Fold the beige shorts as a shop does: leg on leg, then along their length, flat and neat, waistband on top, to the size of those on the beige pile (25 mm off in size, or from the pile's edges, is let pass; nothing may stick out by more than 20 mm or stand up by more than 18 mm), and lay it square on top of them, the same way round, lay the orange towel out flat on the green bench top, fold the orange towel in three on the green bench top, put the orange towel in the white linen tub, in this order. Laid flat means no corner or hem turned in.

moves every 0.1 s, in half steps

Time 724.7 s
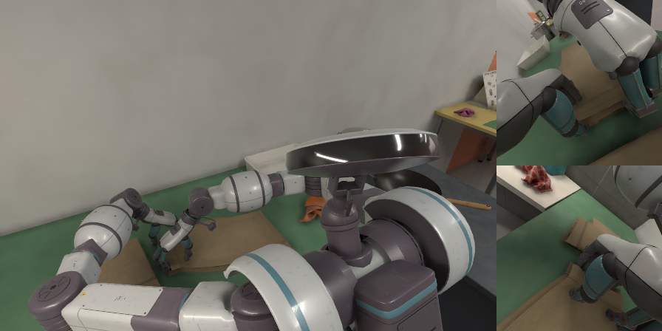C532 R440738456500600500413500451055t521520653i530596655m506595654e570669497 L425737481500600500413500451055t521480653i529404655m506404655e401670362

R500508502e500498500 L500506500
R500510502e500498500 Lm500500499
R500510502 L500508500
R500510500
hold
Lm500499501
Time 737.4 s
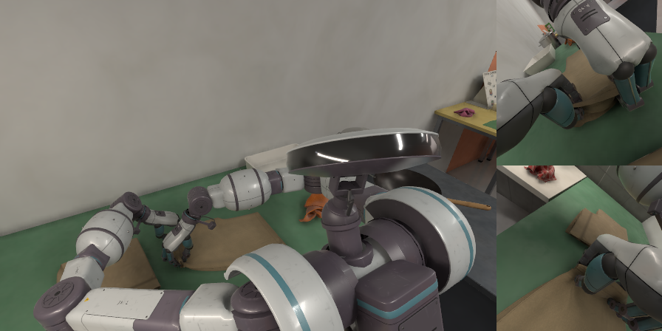C532 R444740459508599506413510452002t520551650i529572653m506574652e569666497 L429738484510599506413511452000t523447649i530427652m506427652e403674362

Rt504521491i500484494m500494498 L502506502500500498500t502481492i499515495
R506506504 L504506502500500498500i499516494m501507498
R506506504500500498500t505521491i500484494m500494498 L504506502502500498500t503479492m500507498
Rt505522491i499483494m500493498 L504506502i500517494
R504506504502500498500 L502506502500500498500t503479491
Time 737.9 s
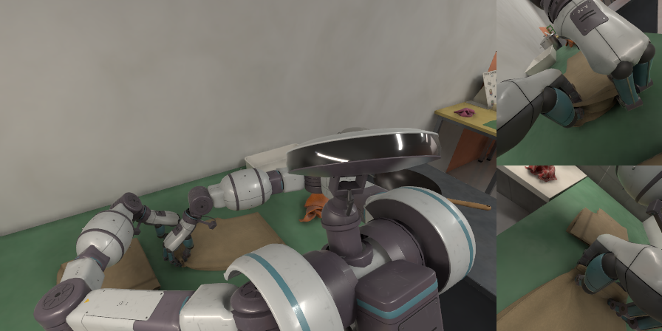C532 R445740460509599506413510452001t520551650i530572653m506574652e570666497 L430738484511599507413513452000t522447650i529427653m506429653e403675362

R506506504m501493498 L502508502t503479490i500518493m500507497
Rt505523490i500482493m501492497 L502508502500500498500t502478490i499518493m500508497
R504508504500500498500
hold
Rt505524490 Li499519493
hold
Li500519493
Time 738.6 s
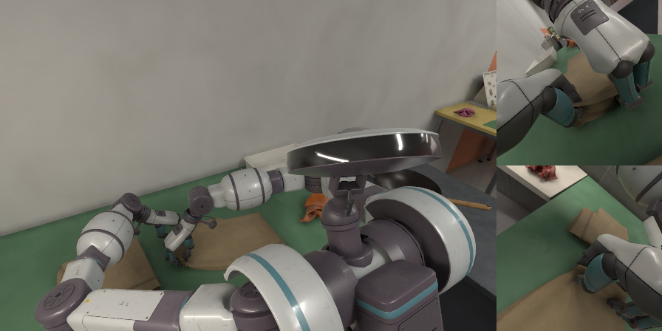C532 R446740460509599506413511452001t520551651i531571654m506573653e570666498 L431738485512599507413514452000t522447650i529427654m505430653e403676362

Lt503477490m501508497
Ri498482493
Rm500491497
R502506502 L500506500t502476490
R502500504i500481493 L502500502i499519492
R504492506t505525489 L502492502e496490502
R506482506i500481492 L506484504t502476489i499520492m500509496
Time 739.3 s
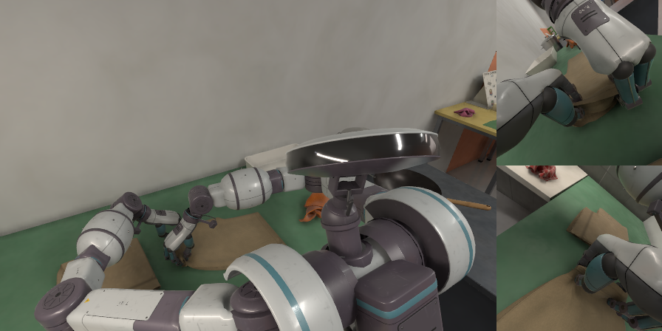C532 R446739460510599506413512452000t520551651i529571654m506572653e570665498 L431737485512599507413514452000t523447651i531427654m506430653e403675362

R510476504t505526489m500491496 L508478504498500502500
R512472504500500502500i500481492e514482508 L510472504
R512472506498500502500i500481492e516482508 L512470506500500502500t502476489
R512472508 L514472508500500502500
R514472508 L514472508498500502500m501507497
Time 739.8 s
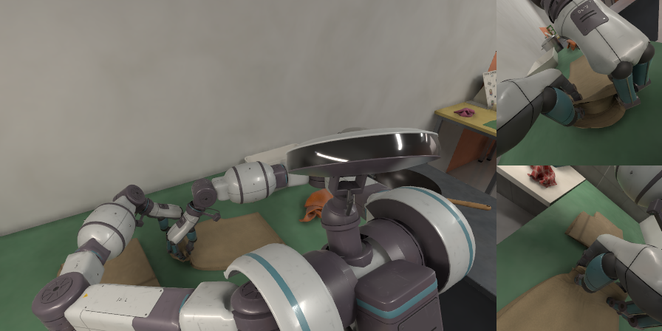C532 R448733462509599506413510452000t520551651i530571654m505572653e574661500 L433731486511599506413512452000t523447651i531427654m505432653e402672364

R518470510498500502500 L516470510498500502500
R520468510 L520468512
R522468510 L522468512500500502500
R522468510500500502500 L522468512498500502500
R522468512 L522466512e498480516
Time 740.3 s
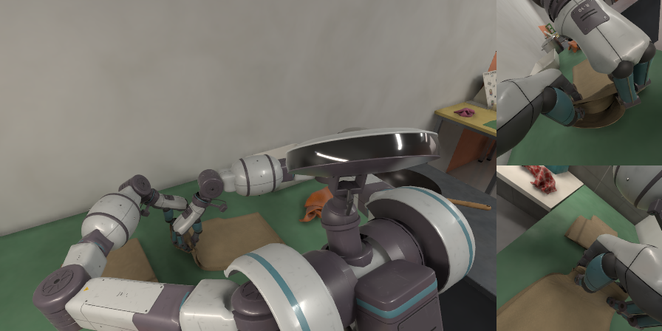C532 R454724465507600505413509452000t520551651i529571654m505572653e580658502 L438722489509600505413510452000t523447651i531427654m505432653e402668367

R524468514e526482508 L526466514500500502500
R524466514498500500500e528478508 L526468514500500502500
R524468514e530478508 L524468514498500502500
R516482508498500500500 L516482508
hold
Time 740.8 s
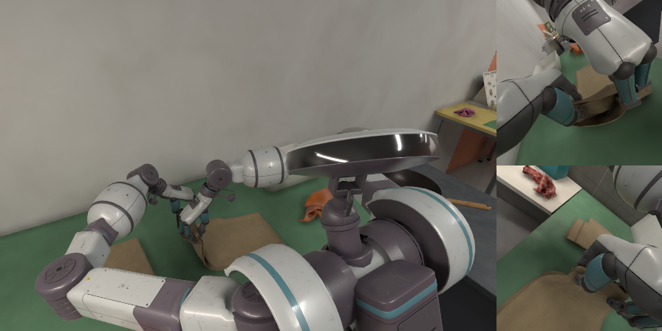C532 R459716468506600504413507452000t520551651i529571654m505572653e587654504 L444715492507600504413508451000t523447651i531427654m505432653e402664371

R500500500
hold
hold
hold
R512488506500500502500 L512486506
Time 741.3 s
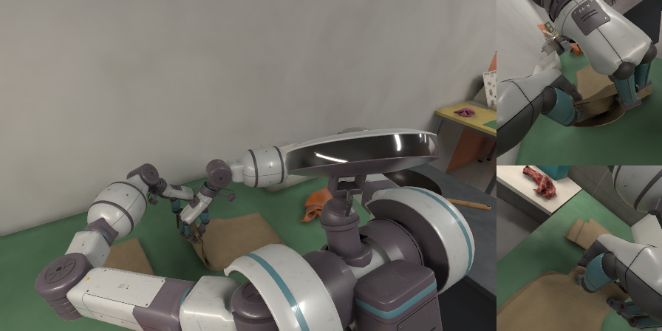C532 R459716468506600504413507452000t520551651i529571654m505572653e587654504 L444714492507600504413508451000t523447651i531427654m505432653e402664371

R524476512 L524474512500500502500
R530468516i500480492 L532466519
R532468517498500502500 L532470519498500502500
R530468518 L530470516498500502500
R530472516 L530472516
